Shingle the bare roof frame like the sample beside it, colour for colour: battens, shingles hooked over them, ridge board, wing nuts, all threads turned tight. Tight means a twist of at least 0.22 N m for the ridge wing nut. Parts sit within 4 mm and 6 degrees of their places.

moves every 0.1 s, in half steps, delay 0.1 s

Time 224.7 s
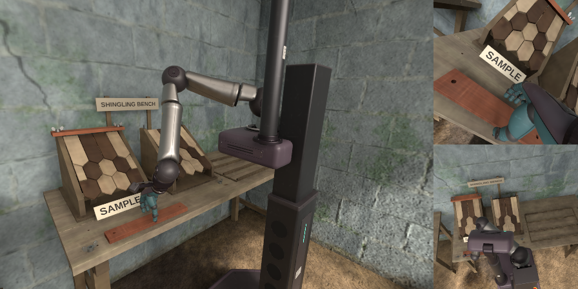C514 R438619429500600500432500573068t515505624i521588625m504588625r487589621l473591609e459492457

R504524501
R504518501t500506500i500494500m500494500r500494500l500495501
R504510501t500512500i500488500m500488500r500488500l500486501
Rt500512500i500488500m500488500r500488500
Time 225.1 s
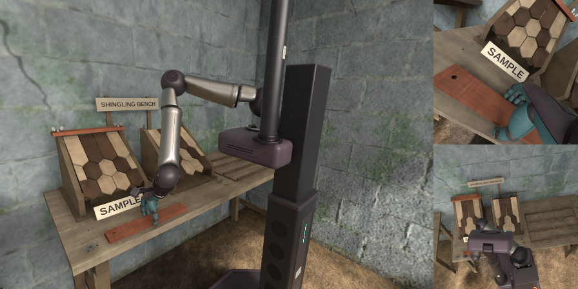C514 R438624429500600500432500573058t515510624i521583625m504583625r487584621l473584610e459496455

R502502501t500502500i499500500m500501500r500495500l500497499
Rt501515498i500496499m500500499
Rt502530495i500490499m500497499r500497500
R502498501t502536492i500484498m500492499l500501500
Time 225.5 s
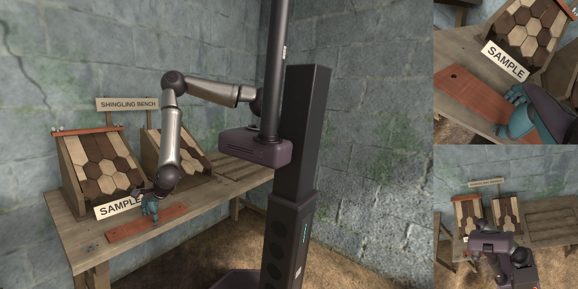C514 R438624429500600500432500573053t515513624i521581625m504582625r487581622l473581609e458497455

Rt502533493m500492499
Rt502536490i499478496m500487497r501495499l500495500
hold
hold
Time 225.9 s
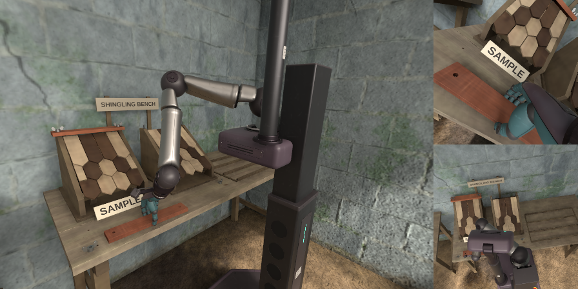C514 R438624430500600500432500573052t516515624i521581625m504582625r487581622l473577609e458497455

R503484500
R503470500
R501452506
R501438516
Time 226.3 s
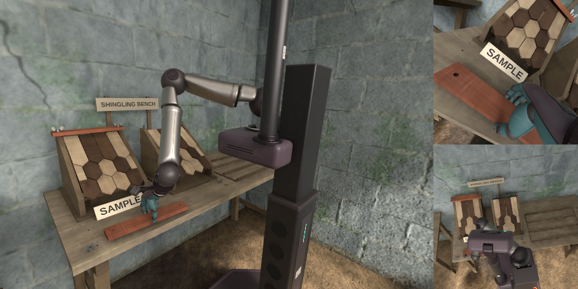C514 R438621430500600500432500573052t516515625i521582625m503581625r487581621l472576609e459495456

R496426542
R495420566t500535490
R492418588
R490418597
